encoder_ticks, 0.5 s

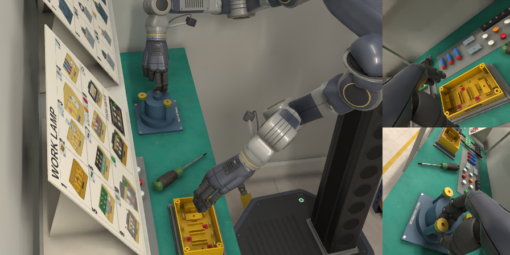R joints 67 51 -71 87 83 -87 -63, 453 -258 880, 0 0 -100, 26 97 0, 16, tips 13 33 123, 25 67 125, 6 59 124, -10 42 57, -22 42 51. L joints -49 40 76 125 -18 -100 -44, 426 247 939, 0 0 -100, -100 0 0, 96, tips 15 12 123, 21 -106 124, 4 -106 125, -13 -107 122, -28 -104 102. Torso joints 581. Base. Camera 793 1168 2146, -21 -68 -70, -96 27 3
2811,2632,1239,3041,2988,1062,1326,16,13,33,123,25,67,125,6,59,124,-10,42,57,-22,42,51,1489,2498,2917,3466,1844,913,1549,96,15,12,123,21,-106,124,4,-106,125,-13,-107,122,-28,-104,102,581,0,0,2048

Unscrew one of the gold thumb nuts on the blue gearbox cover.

2693,2717,1236,2888,3095,928,1023,1,17,53,116,22,49,121,6,50,121,-11,43,57,-22,42,51,1484,2495,2921,3471,1846,912,1550,96,15,12,123,21,-106,124,4,-106,125,-13,-107,122,-28,-104,102,582,0,0,2048
